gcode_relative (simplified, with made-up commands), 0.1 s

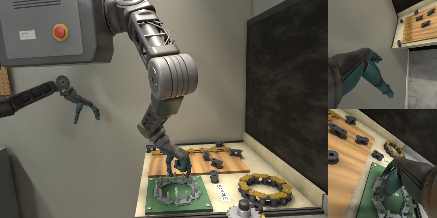R 96 -368 44, 0 1 -100, -8 -100 -1, 30, tips 15 16 125, 15 77 126, 6 44 64, -10 42 56. L 352 121 209, -1 -1 -100, -71 71 0, 96, tips 15 12 123, 21 -106 124, 4 -106 125, -13 -107 122. Base. Camera -713 -439 456, 97 14 -18, 14 -99 -5

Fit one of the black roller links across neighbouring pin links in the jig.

T1 G91 G1 X0.0 Y0.0 Z0.0 A0.0 B0.0 C0.0 S32.0
T1 M100 (middle) 0.0 0.6 3.0
T1 M100 (ring) 0.0 0.4 2.8
